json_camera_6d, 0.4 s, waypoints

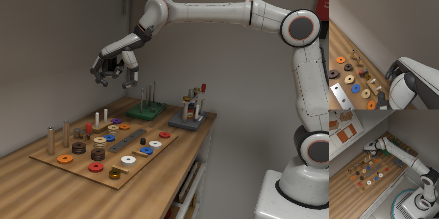R -170 -75 964, -8 95 31, -99 -11 7, 29, tips 23 31 156, 23 101 157, 9 61 105, -14 57 94, -31 55 85. Base. Camera 1276, 9 -95 -31
{"arm": {"position": [-0.170, -0.075, 0.964], "rotation": [-0.096, 0.306, -0.947, -0.992, -0.110, 0.065], "gripper": 0.029, "thumb": [0.023, 0.031, 0.156], "index": [0.023, 0.101, 0.157], "middle": [0.009, 0.061, 0.105], "ring": [-0.014, 0.057, 0.094], "little": [-0.031, 0.055, 0.085]}, "base": [0.000, 0.000, 0.000]}

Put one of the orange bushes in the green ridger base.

{"arm": {"position": [-0.211, -0.041, 0.869], "rotation": [-0.503, 0.228, -0.834, -0.859, -0.233, 0.455], "gripper": 0.029, "thumb": [0.023, 0.031, 0.156], "index": [0.023, 0.102, 0.157], "middle": [0.009, 0.061, 0.105], "ring": [-0.014, 0.057, 0.094], "little": [-0.030, 0.055, 0.084]}, "base": [0.000, 0.000, 0.000]}
